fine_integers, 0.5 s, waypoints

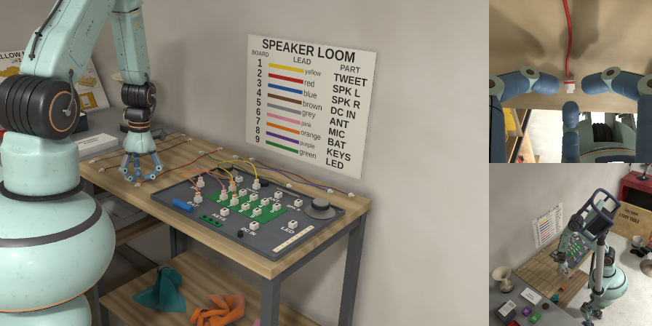R 312 149 19, -7 -1 -100, -44 -90 4, 25, tips 0 -21 133, 18 10 132, -18 10 132. Base. Camera -412 -900 603, 69 61 -39, 67 -74 2
31218,14903,1910,30383,-6996,-1104,2537,0,-2080,13264,1789,1001,13228,-1791,1050,13248,0,0,0

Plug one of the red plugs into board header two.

31211,14921,302,30564,-6216,-1101,2535,0,-2101,13245,1837,1010,13234,-1772,1065,13195,4,-18,-3
